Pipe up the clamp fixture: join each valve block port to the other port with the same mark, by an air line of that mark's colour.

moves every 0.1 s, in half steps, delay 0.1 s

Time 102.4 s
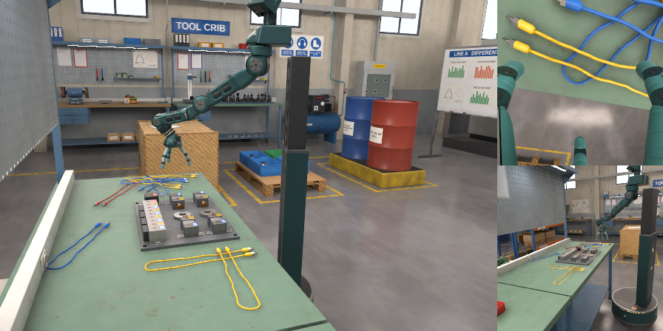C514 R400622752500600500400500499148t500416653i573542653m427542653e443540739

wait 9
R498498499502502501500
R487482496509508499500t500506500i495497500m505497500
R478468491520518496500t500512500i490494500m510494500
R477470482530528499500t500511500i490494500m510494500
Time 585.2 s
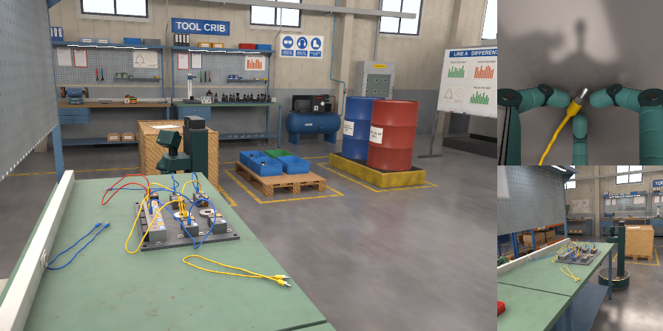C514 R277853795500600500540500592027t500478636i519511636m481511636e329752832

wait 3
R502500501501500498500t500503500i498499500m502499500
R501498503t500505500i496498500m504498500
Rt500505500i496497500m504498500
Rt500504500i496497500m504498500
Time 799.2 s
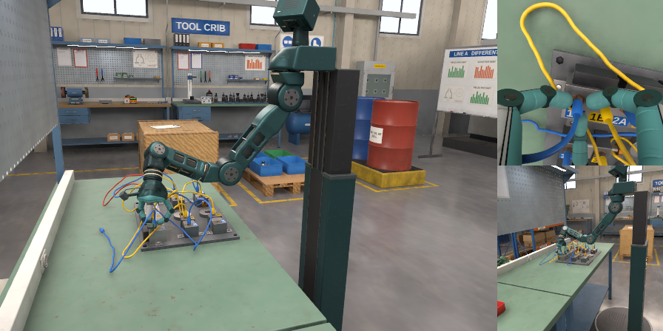C514 R425625541501600500498500600023t500480637i517510636m484509636e484587581

R500498500t500501500
R504474499
R509442499m499500500
R509410499501502503500
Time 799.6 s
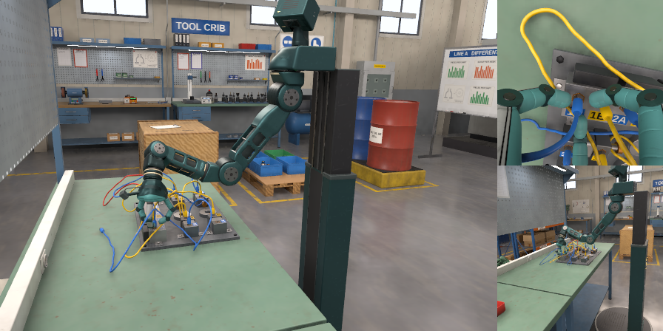C514 R426622541501600500498500600027t500479637i518511637m480512637e483587581

R504390499503502503500m502499500
R484388503506506506500
R458396507510510509500t500500499m502499500
R430416515514516515500
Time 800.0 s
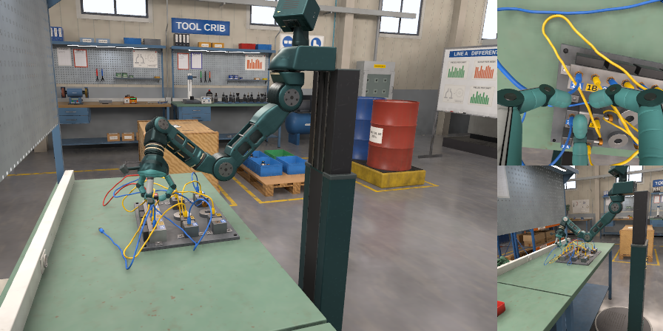C514 R425601541497600502501498600026t500479637i518510637m481511637e477581577

R412440524519522519500
R401470537522524524500
R399500545525526527500
R403532550525526527500
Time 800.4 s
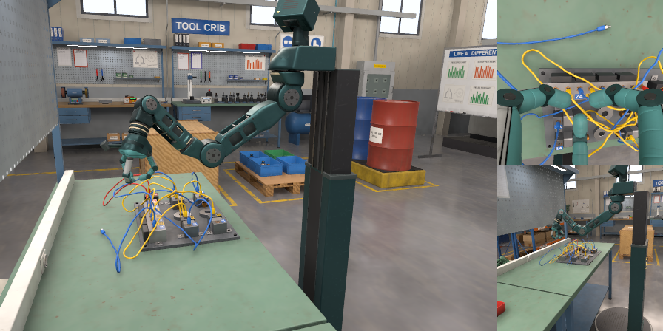C514 R407587546485598516517486598025t500479636i518510637m482511637e468568574

R412556549525524527500
R423580542523522526500
R436596529520518523500
R456588517514510515500
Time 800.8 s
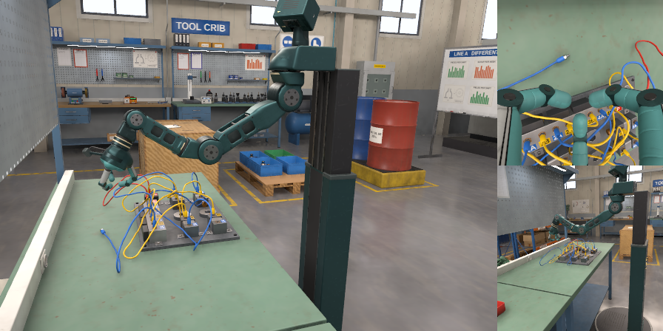C514 R387597557473589537539475589025t500479636i518510637m482511637e467566573

R473568506506504508500
R487538502503502505500
R497514501
hold
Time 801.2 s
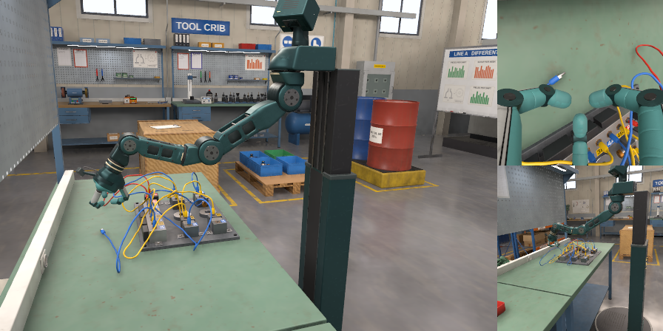C514 R380611559469584545546472585025t500479636i518510637m482511637e467566573

R500502500
hold
hold
R500508500e502512501
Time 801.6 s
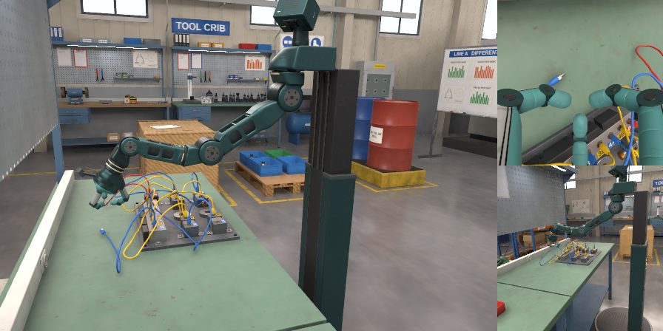C514 R380612559468584544546472585025t500479636i518510637m482511637e467567573

R502524501e502526501
R502540501e502538501
R498548499e502542501
R500552500e502546501
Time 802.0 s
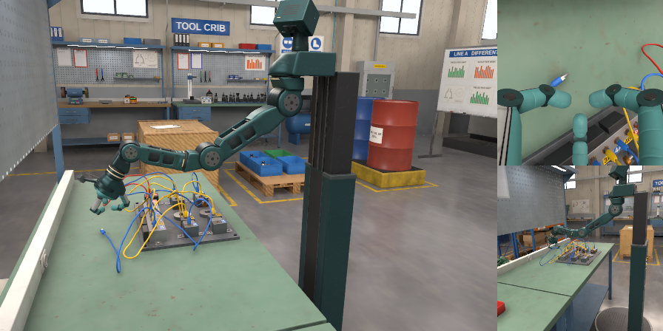C514 R380618559468584544546472585025t500479636i518510637m482511637e467572573

R500546500e502544501
R500542500e500542500
R500536500e500542500
R500522500e500536500
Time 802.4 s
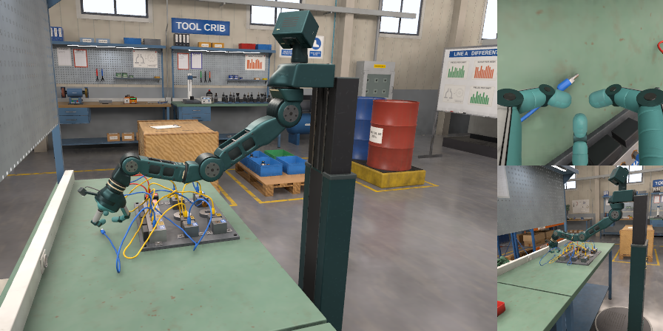C514 R380628559468584544546472585025t500479636i518510637m482511637e467581573

hold
hold
hold
hold
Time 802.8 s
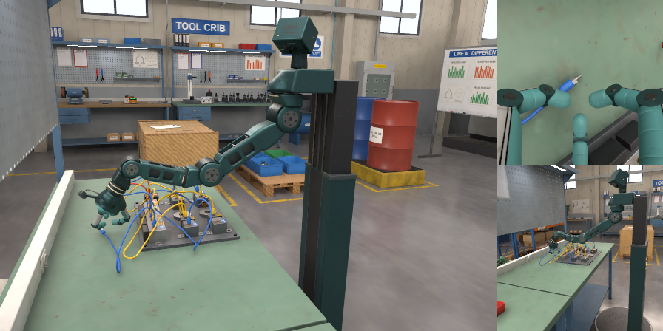C514 R380630559468584544546472585025t500479636i518510637m482511637e467586573

R500502500
R496506501
R487514502
R480520504498502499500
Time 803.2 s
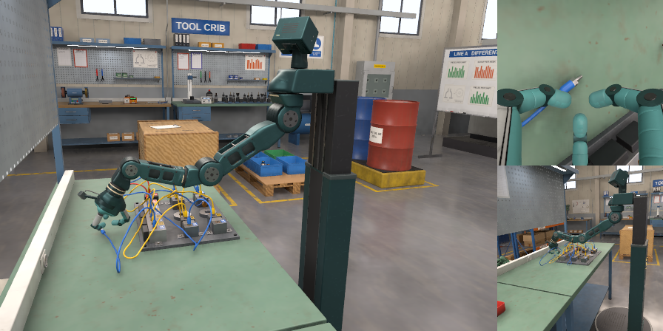C514 R379631559468584544546472585025t500479636i518510637m482511637e467585573

R477524505
R479524506499502502500
R491522503
R498518499
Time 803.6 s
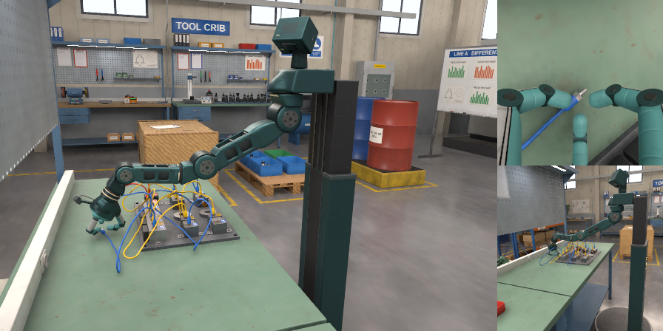C514 R375636560469584545547473584025t500479636i518510637m482511637e463579573

R500514500
R500508500
hold
R500502500
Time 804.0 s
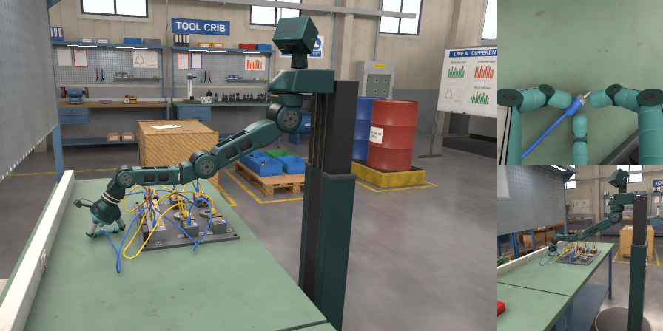C514 R375638560468584544547473584025t500479636i518510637m482510637e463579573

Rm501500500
hold
Rt500504500i496498500m504498500
Ri495497500m504497500
Rt500504500m504497500
Rt500504500i495497500m504497500
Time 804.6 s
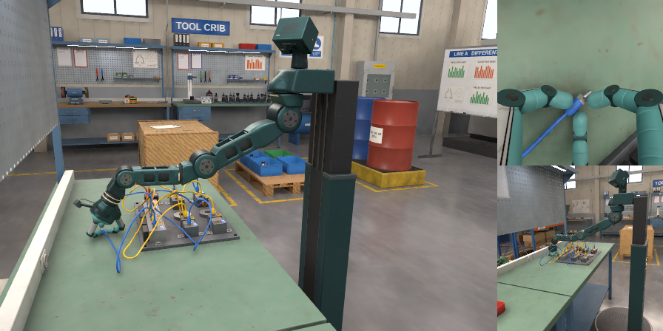C514 R375639560469584544547473584019t500482636i515509637m485509637e463578573

Rt500504500i496498500m504498500
Rt500504500
Rt500502498i496498497m505497496
Rt500506495i492495493m511494491
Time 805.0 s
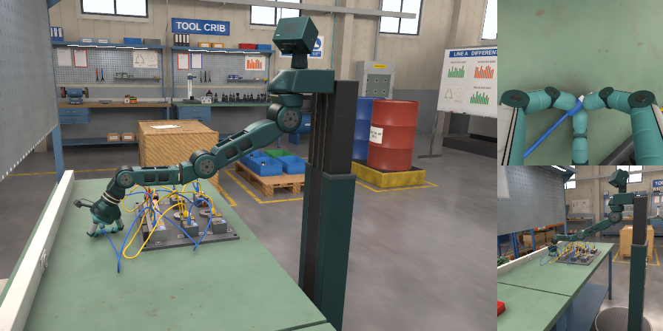C514 R375638560468584544547473584012t500485637i511506637m487507638e463579573

Rt500509492i488493490m515491487
Rt500510492i491495493m515491487
Rt500508493i500500501m512493490
Rt500507494i507504508m510493491
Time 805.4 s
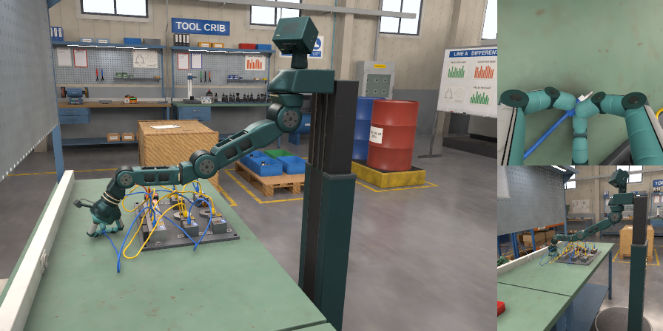C514 R375639560469584544547473584003t500485636i502501628m488507637e463579573

R500498500t500506495i509505510m509493492
R500492500m509493491
R500486500t500507494m509492490
R500476500i501501503m509492490
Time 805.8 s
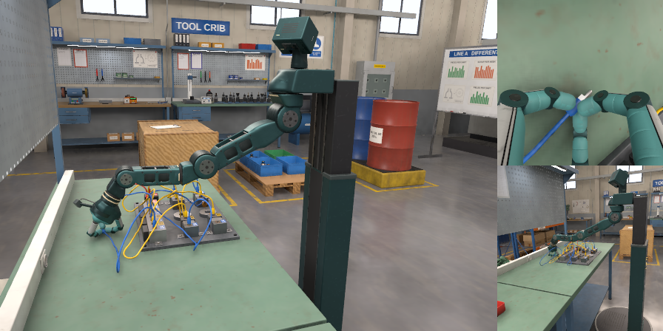C514 R375638560468584544547473584008t500485636i507504633m488507637e463579573

R500474500i499499500m509492490
Ri497498499m509492490
Rt500508494m509491490
R500500500m509491490
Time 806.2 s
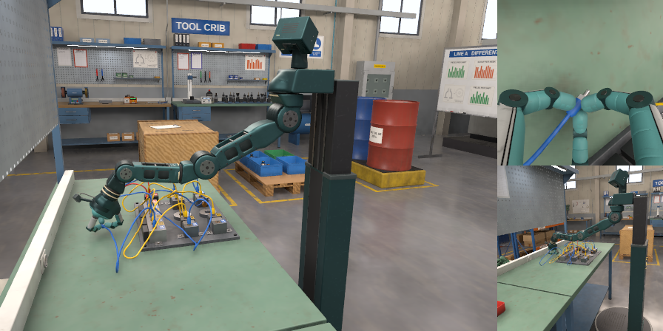C514 R375634560468584544547473584010t500485636i509505635m488507637e463579573

Rm510491490
R500498500m510491490
R500490500m510491490e500488500
R500478500m510491490e500476500
R500466500i498498500m510491490e500464500
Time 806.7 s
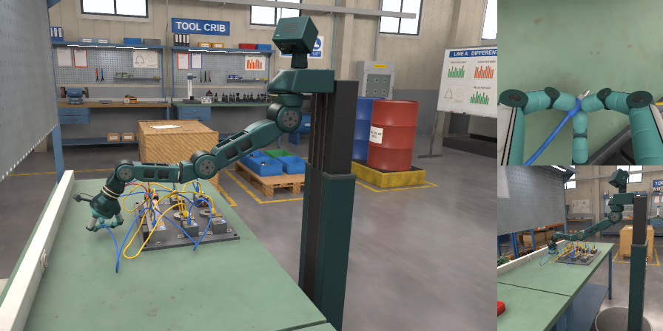C514 R375633560469584544547473584010t500485636i509505635m488507636e463578573

R502458501m510491490e500460500
R502448501m510490490e500456500
R500446500t500508493m510490489e500456500
R500454500m510490489e498456499
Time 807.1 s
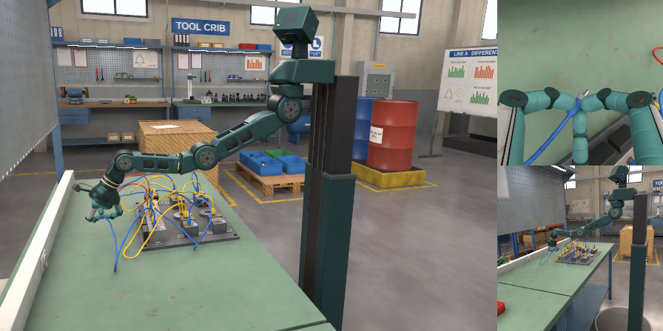C514 R375623560468584544547473584010t500485636i509505636m488507637e463570573

R500456500m510490489e500456500
R500456500m510490489e500456500
R500458500i499498500m510490489e500456500
R502456501m510490489e500458500
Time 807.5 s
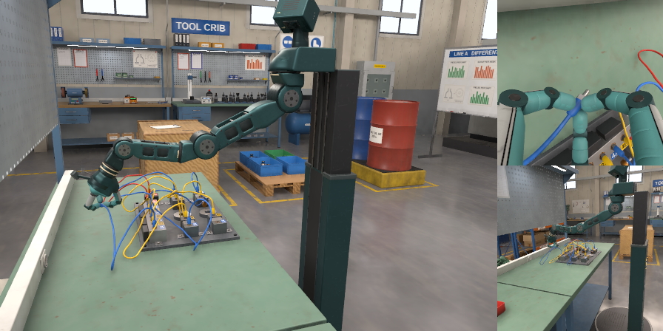C514 R375613560468584544547473584010t500485636i509505636m488507636e463560573

R500456500m510490489e500456500
R500458500m510490489e500456500
R500456500m510490489e500456500
R500456500m510490489e500456500
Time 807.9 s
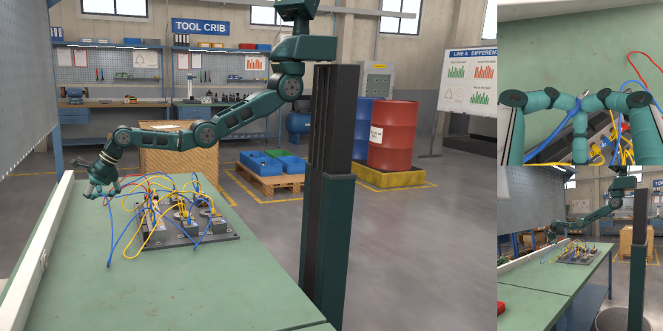C514 R375603560468584544547473584010t500485636i509505636m488507636e463550573

R500458500t500509493m510490489e500456500
R500462500m510490489e500456500
R500472500m510490489e500458500
R500484500m510490489e500474500
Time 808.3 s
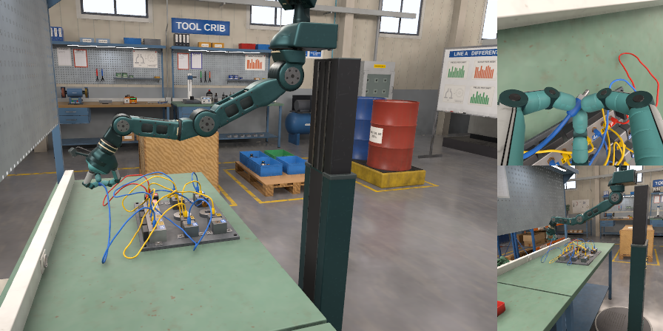C514 R375594560468584544547473584010t500485636i509505636m488507636e463541573

Rm510490489
Rm510490489
Ri499498500m510490489
Ri499498500m510490489
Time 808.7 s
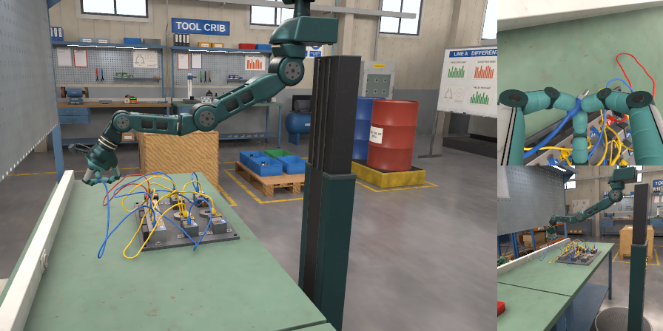C514 R375592560468584544547473584010t500485636i509505636m488507636e463538573

Ri499498500m510490489
Ri499498500m510490489
Ri499498500m510490489
Ri499498500m510490489
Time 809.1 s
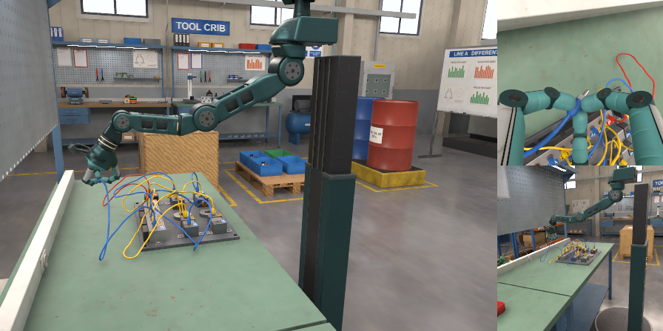C514 R375592560468584544547473584010t500485636i509505636m488507636e463538573

R512498489498498499500i499498500m510490489
R533500469499496497500i499498500m510490489
R557502447499492497500i499498500m510490489
R578498431497490497500i499498500m510490489
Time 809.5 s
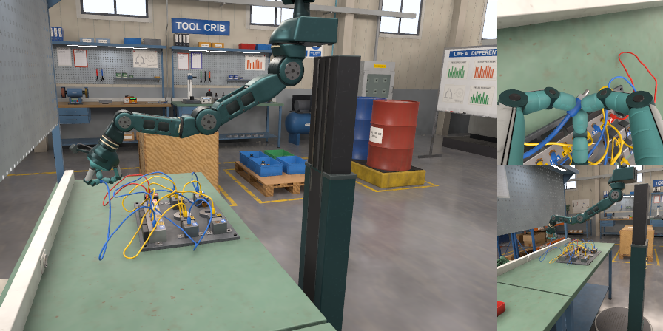C514 R378592557469584543545473585010t500485636i509505636m488507636e466541572

R590498426497490497500i499498500m511489488
R593500428497490497500t500510492i498497499m512488487
R598500433496492494500t500511491i496496498m513488485
R602496441496492494500t499512491i496496498m514487485
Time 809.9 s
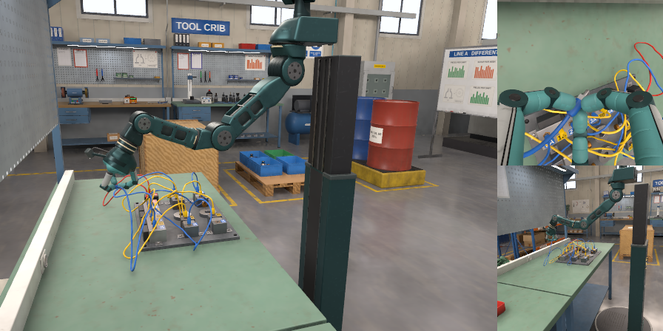C514 R397592542467586539538475589010t500485636i509505636m488507636e478554567

R605494450495494496500i496496498m514487485
R611494459497496497500t499511491i496496498m513487485
R614494468497496495500i496496498m513487485
R617494477496496494500i496496498m513487485
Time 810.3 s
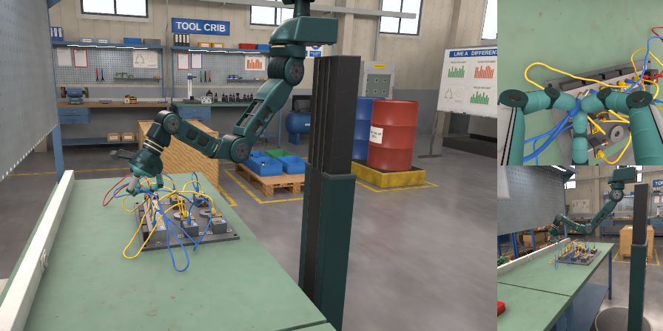C514 R420591531467588534533477592010t500485636i509505636m488507636e492564565

R618496488496498494500i496496499m513487485
R616500498494498492500i496496499m513487485
R616504507494498492500i497496499m513487485
R618510514492498491500i497497498m513487485
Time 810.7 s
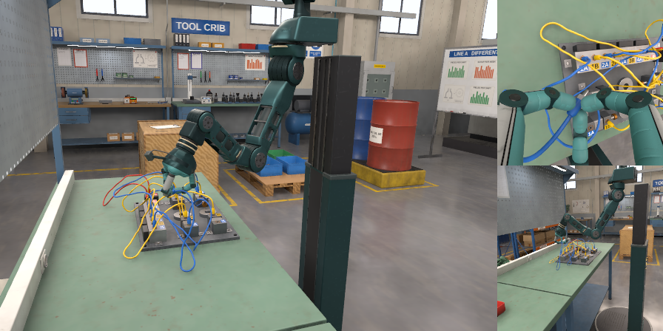C514 R446591528470591529529480594009t500485636i509505636m488507636e506572568

R612518524491498489500i497497498m513487485
R606526535488498485500i497497498m513487485
R592534553482498479500i498497499m513487485
R569542573476496471500i498497499m513487485
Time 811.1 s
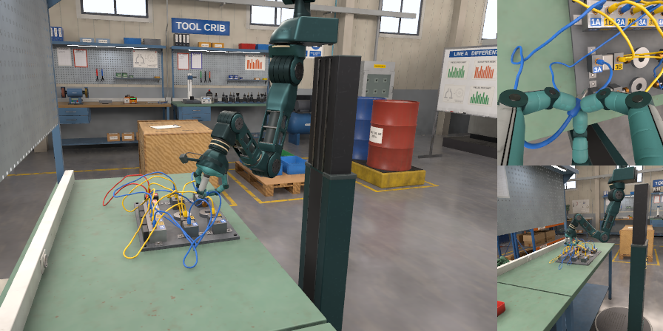C514 R471594533476595522525484595009t500485636i508505635m488507636e519579579

R539542574471496465500i498497500m513487485
R513538561468494462500i498497500m513487485
R494536549466492462500t499512491i498497500m513487485
R487538538465492459500i498497499m513487485
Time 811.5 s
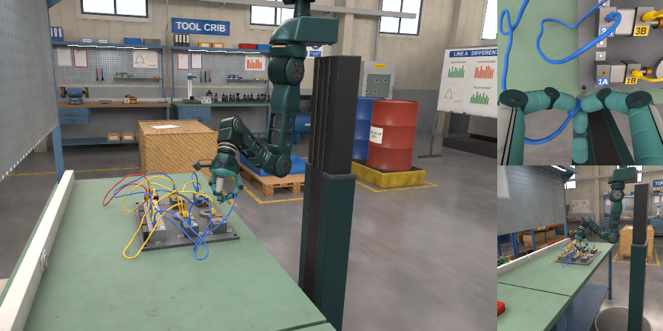C514 R482603548500600501520499598009t500485635i509505636m488507636e529583596

R484540535465492459500i498497498m512487485
R482546536467490460500t499511491i498497498m513487485
R483544532471490465500t499511491i498497499m513487485
R486538525480490472500t499511491i498497499m512487485
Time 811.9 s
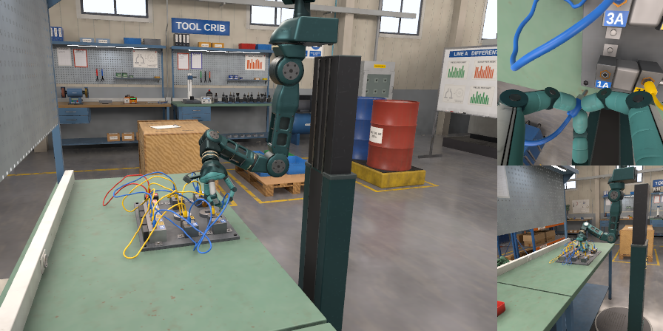C514 R480612555531592477516519597009t500485635i509505636m488507636e526583598

R489526513489494484500t499510492i499497499m511488487
R497512503496498494500t500508494i499498500m509490490
Ri499498500m509490491
Ri499498500m510490490
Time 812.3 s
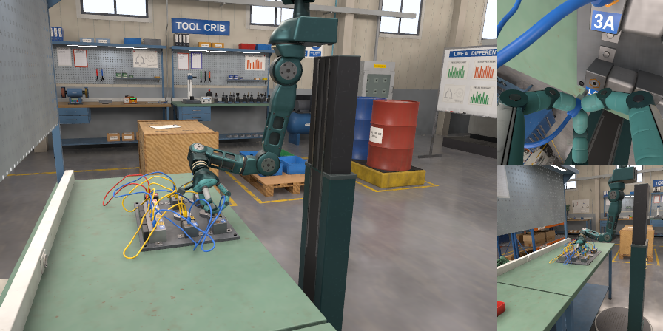C514 R478618559545584469515527595009t500485635i509505636m488507636e520582598

Ri499498500m510490490
Ri499498500m510490490
Ri499498500m510490490
R497506501501498498500i500498500m510490490
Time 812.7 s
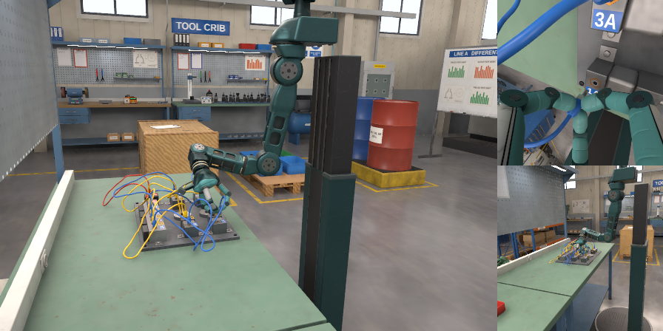C514 R478618559544584469515527595009t500485635i509505636m488507636e520582598

R492516504504498495500i500498500m510490490
R492522506i500498500m510490490
R495518503503500499500i500498500m510490490
R497512501i500498500m510490490
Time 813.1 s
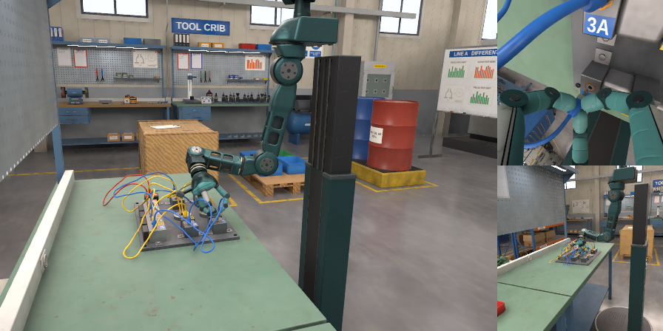C514 R477621559547583471515525596009t500485635i509505636m488507636e518582598

R500508500i500498500m510490490
R500506500i500498500m510490490
Ri500498500m510490490
Ri500498500m510490490
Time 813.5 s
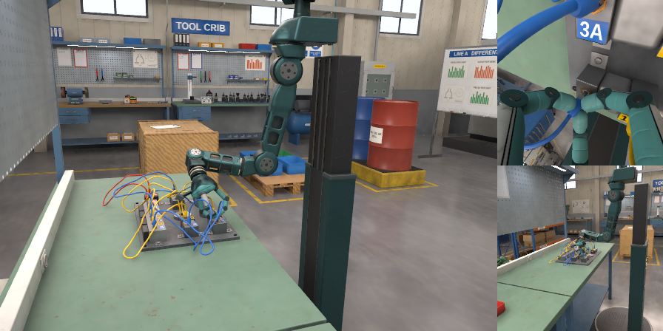C514 R477623559547584471515525596009t500485635i509505636m488507636e518582598

Ri500498500m510490490
Ri500498500m510490490
R500500500501500503500i500498500m510490490
R497500501506500508500i500498500m510490490
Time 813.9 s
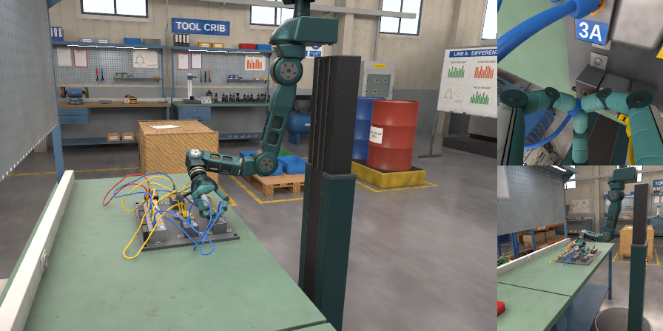C514 R477623559547584471515525596009t500485635i509505636m488507636e518582598

R495500503510500514500i500498500m510490490
R495502503513500519500i492495492m509491491
R495502503511500516500t500509494i491495491m511490490
R497504501503500509500t500510493i494497494m513488487
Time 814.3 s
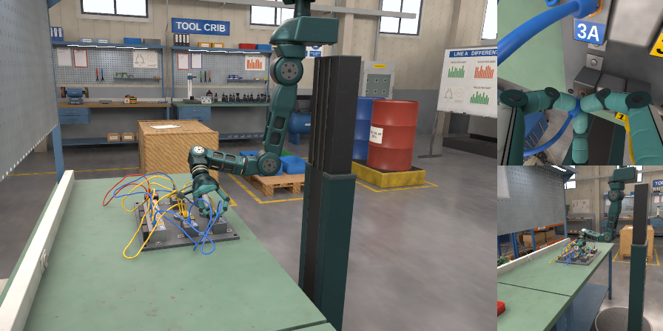C514 R476623560539589477512520597008t500485635i507504635m488507636e521582598

Ri495497497m514487486
Ri496498498m513488487
Ri496498499m513487487
Rt499511492m513487487
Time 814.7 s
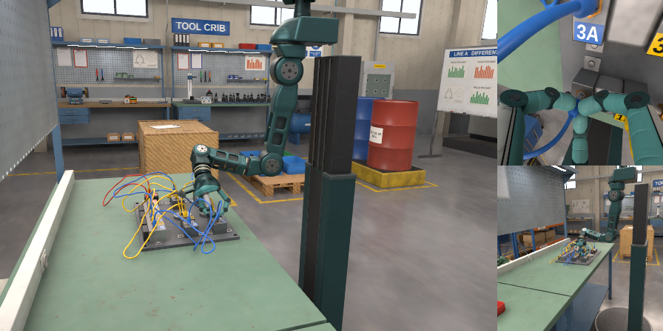C514 R476624560535591478512519597007t500485635i506503632m488507636e523582598

Ri497498499m513487486
R499504502497500503500m514487485
R499508502491500508500m514487485
R499508502497500503500m514487485
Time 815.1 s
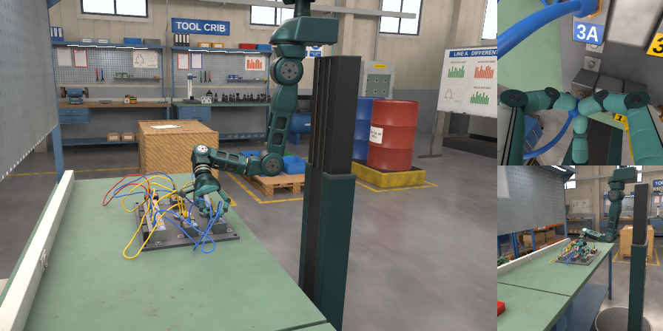C514 R476624560534591476511521597007t500485635i506503632m488507636e523582598

R499508497511500493500m514487485
R497510497m514487485
R497510501497500503500i497498500m515486484
R499510504492500506500m514487485
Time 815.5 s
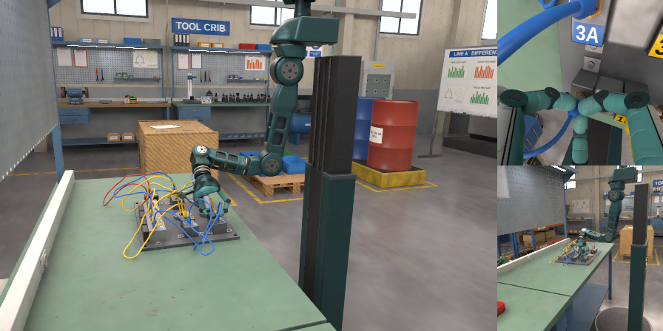C514 R476624560535591479511518598007t500485635i506503632m488507636e522582598

R499510502497500501500m514487485
R498504499503500497500m514487485
R498498499m514487485
R498496499m514487485
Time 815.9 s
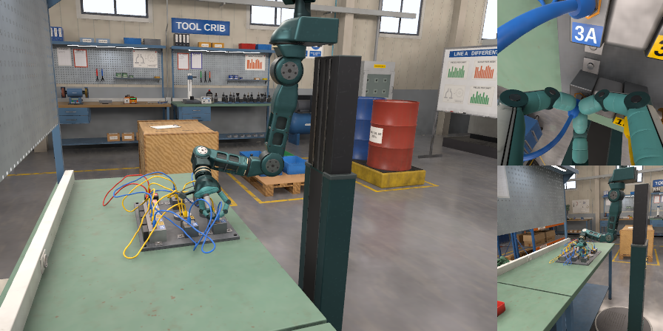C514 R476625560534591477511520597008t500485635i507504633m488507636e523582598

Rt500508494i500500501m510489489
Rt499509493i499499500m511489488
Rt499510492i497498499m513487486
Rt499512491i496497497m515487484
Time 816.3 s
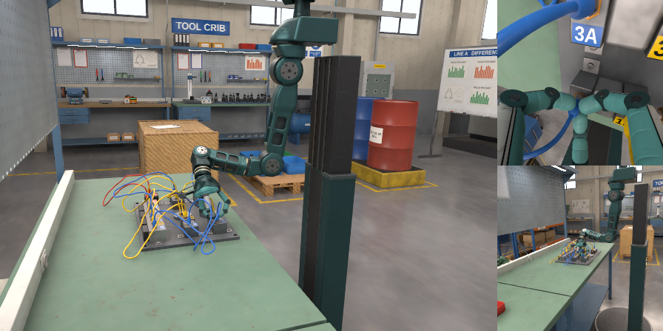C514 R476625560534591477511520597008t500485636i507504634m488507636e523582598

R500500500m515487484
Rm514487484
Rt499511492m514487485
Ri496498498m514487485
Rm514487485
Rt500506495i498499499m508492492
Rt500501500i499500500m501499500
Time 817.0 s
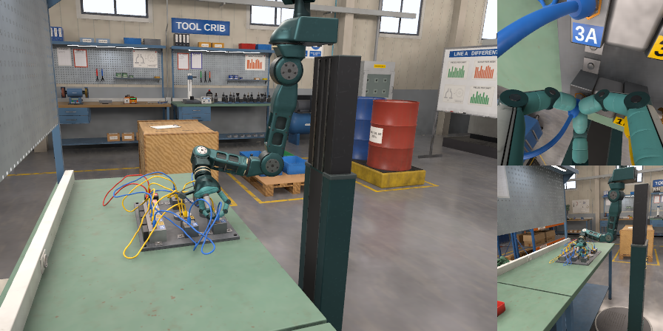C514 R476625560535591477511520597008t500485636i507504634m488507636e523582598

Rt500499500i501500500m499500500
Rt500498500i502501500m499501500
Rm499501499
hold
R503500499504500506500t500499500
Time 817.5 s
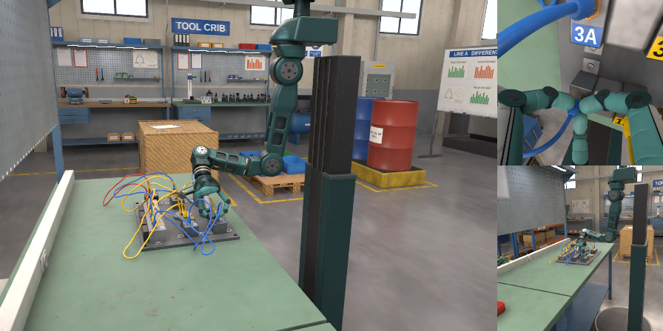C514 R476625560534591477511520597011t500483636i508504634m487508636e523582598

R503498497513500517500m499500500
R503496497518500527500
R503494497519500532500t500501500
R505494497520500530500
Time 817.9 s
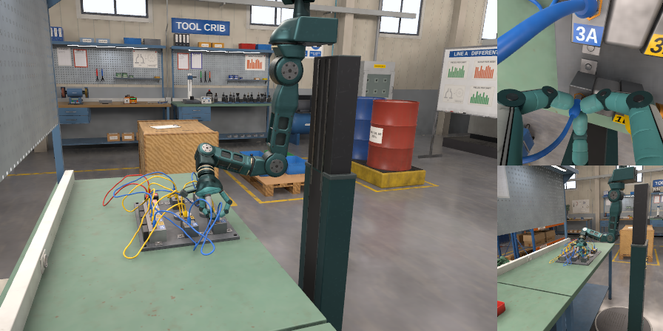C514 R476625560523596485509513599012t500482636i508505634m486508636e528583598

R505496497522500530500i501501500
R503496497517500525500i504502501
R503498499508500513500
Ri503502500
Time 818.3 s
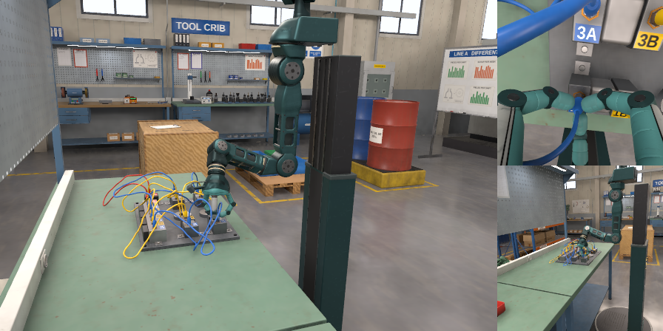C514 R476624559502600499508501600013t500484636i510506634m486508636e536583600

R500500500i502501500
Ri501501501
Rt500505501i498499502m504498501
hold
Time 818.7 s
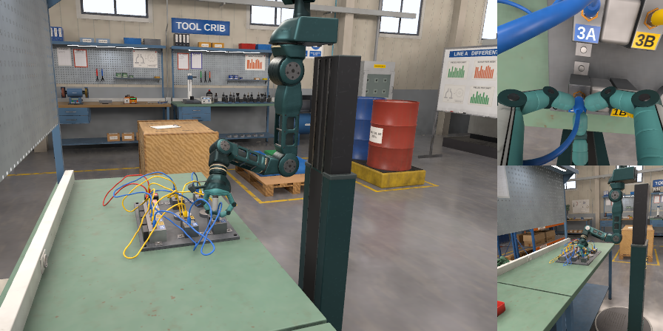C514 R476624559500600500508500600015t500484636i513508635m486508636e537583601

Ri497498501m504498500
Rt500498500i496498500m500500499
Ri498499500
Rt500508495i492495493m510494493
